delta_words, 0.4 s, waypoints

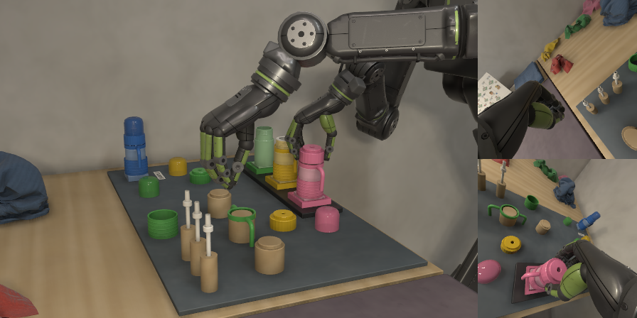R 156 337 1190, -1 100 2, -99 -1 16, 46, tips 16 14 124, 21 76 125, 3 74 125, -13 68 122, -28 69 110. L -17 254 778, 0 100 1, 98 0 18, 0, tips 15 -41 124, 22 -51 126, 4 -50 125, -12 -51 121, -28 -53 110. Base. Camera 470, 0 28 96, 100 1 0

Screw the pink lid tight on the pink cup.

R right 1 down 4 near 1 ccw 3 tipright 1 close 13t500499500i500499500m500499500r500500500l500500500 L tipaway 0 open 1t500496499i500503499m500500500r500500500l500500500 B500500500
